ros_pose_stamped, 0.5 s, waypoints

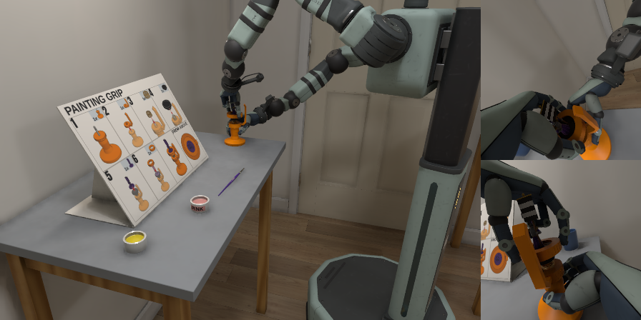R 531 207 842, -25 87 -41, 95 30 5, 25, tips 13 21 105, 19 59 105, 3 57 105, -10 56 102. L 531 208 911, -9 -14 -99, -88 48 1, 49, tips 14 -7 105, 20 -68 105, 5 -69 105, -8 -34 54. Base. Camera -244 1151 1258, 57 -72 -40, -78 -62 0
right_pose: {position: {x: 0.5313, y: 0.2069, z: 0.8419}, orientation: {x: -0.488, y: -0.685, z: -0.336, w: 0.425}}
right_gripper: {position: 0.0246}
right_thumb: {thumb_x: 0.0130, thumb_y: 0.0207, thumb_z: 0.1047}
right_index: {index_x: 0.0186, index_y: 0.0586, index_z: 0.1052}
right_middle: {middle_x: 0.0026, middle_y: 0.0572, middle_z: 0.1049}
right_ring: {ring_x: -0.0099, ring_y: 0.0560, ring_z: 0.1017}
left_pose: {position: {x: 0.5313, y: 0.2082, z: 0.9112}, orientation: {x: 0.509, y: -0.857, z: 0.038, w: 0.076}}
left_gripper: {position: 0.0490}
left_thumb: {thumb_x: 0.0137, thumb_y: -0.0069, thumb_z: 0.1048}
left_index: {index_x: 0.0197, index_y: -0.0680, index_z: 0.1054}
left_middle: {middle_x: 0.0050, middle_y: -0.0690, middle_z: 0.1051}
left_ring: {ring_x: -0.0081, ring_y: -0.0340, ring_z: 0.0538}
base: {forward: 0.0000, left: 0.0000, turn_left: 0.000}

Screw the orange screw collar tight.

right_pose: {position: {x: 0.5308, y: 0.2066, z: 0.8382}, orientation: {x: -0.489, y: -0.684, z: -0.333, w: 0.427}}
right_gripper: {position: 0.0097}
right_thumb: {thumb_x: 0.0134, thumb_y: 0.0337, thumb_z: 0.1015}
right_index: {index_x: 0.0179, index_y: 0.0502, index_z: 0.1031}
right_middle: {middle_x: 0.0027, middle_y: 0.0541, middle_z: 0.1040}
right_ring: {ring_x: -0.0112, ring_y: 0.0563, ring_z: 0.1020}
left_pose: {position: {x: 0.5316, y: 0.2085, z: 0.9112}, orientation: {x: 0.008, y: -0.996, z: 0.009, w: 0.086}}
left_gripper: {position: 0.0340}
left_thumb: {thumb_x: 0.0130, thumb_y: -0.0212, thumb_z: 0.1038}
left_index: {index_x: 0.0197, index_y: -0.0620, index_z: 0.1052}
left_middle: {middle_x: 0.0050, middle_y: -0.0637, middle_z: 0.1042}
left_ring: {ring_x: -0.0081, ring_y: -0.0340, ring_z: 0.0504}
base: {forward: -0.0001, left: 0.0001, turn_left: 0.000}
